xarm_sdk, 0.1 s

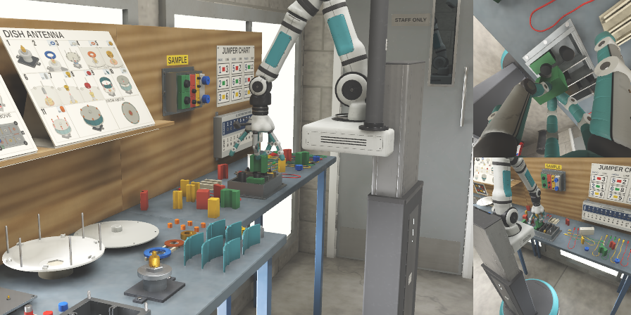R 389 53 143, 0 0 -100, 8 -100 0, 15, tips 0 -15 147, 98 -32 141, 9 13 146, -9 13 146, -97 -31 140. Base. Camera -515 1938 540, 46 -87 -19, -88 -47 0
arm.set_servo_cartesian([388.6, 52.5, 143.3, 179.9, -0.2, 4.6])
arm.set_gripper_position(79)
arm.move_thumb(0.0, -14.9, 146.9)
arm.move_index(97.7, -31.9, 140.6)
arm.move_middle(9.0, 12.8, 146.5)
arm.move_ring(-9.0, 12.6, 146.3)
arm.move_little(-97.1, -31.2, 140.3)
base.move(0.0, 0.0, 0.0)

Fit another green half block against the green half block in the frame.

arm.set_servo_cartesian([388.7, 52.4, 140.7, 180.7, 0.2, 5.1])
arm.set_gripper_position(0)
arm.move_thumb(0.0, -9.4, 144.2)
arm.move_index(97.4, -31.9, 140.8)
arm.move_middle(6.9, 9.3, 144.7)
arm.move_ring(-7.5, 9.4, 144.7)
arm.move_little(-97.2, -31.2, 140.2)
base.move(0.1, 0.0, 0.0)
